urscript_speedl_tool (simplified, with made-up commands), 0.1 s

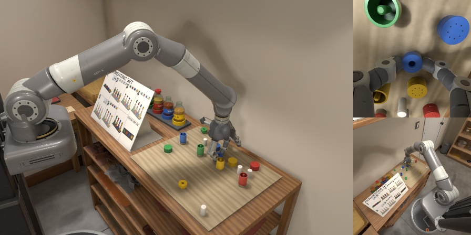R 189 757 981, 2 100 3, 67 -3 74, 25, tips 0 -25 175, 30 113 166, 0 23 177, -30 113 166. Base. Camera 796, 0 50 86, 100 -1 0

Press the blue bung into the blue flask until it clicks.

speedl(in_tool([0.040, 0.013, -0.140, 0.00, 0.00, 0.00]), a=5)
rq_move(238)
set_thumb([0.000, 0.000, 0.000])
set_index([0.000, -0.024, 0.018])
set_middle([0.000, 0.000, 0.000])
set_ring([0.000, -0.018, 0.014])
set_base([0.000, 0.000, 0.00])
